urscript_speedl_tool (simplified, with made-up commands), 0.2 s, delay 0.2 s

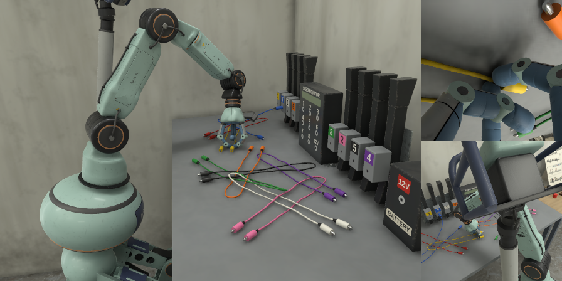R 57 445 1158, -6 94 -35, -16 -35 -92, 17, tips 0 29 103, 9 4 134, -9 4 134. Base. Camera 447, -2 33 94, 100 6 0

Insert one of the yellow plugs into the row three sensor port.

speedl(in_tool([0.000, 0.000, 0.000, 0.00, 0.00, 0.00]), a=5)
rq_move(226)
set_thumb([0.000, 0.000, 0.000])
set_index([-0.005, -0.001, -0.005])
set_middle([0.006, -0.001, -0.005])
set_base([0.000, 0.000, 0.00])
